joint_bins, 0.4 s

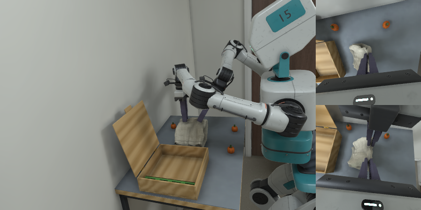R joints 128 9 -101 110 -86 75 100, 423 39 114, 49 5 -87, 4 -100 -4, 7. L joints 110 10 -93 68 -73 101 61, 505 42 110, -1 5 -100, 4 -100 -5, 6. Torso joints 195. Base. Camera 120 1075 609, 43 -83 -34, -90 -41 -14

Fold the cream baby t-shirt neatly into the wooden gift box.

131 116 134 111 137 137 120 14 132 139 132 132 131 132 124 14 128 128 128 128
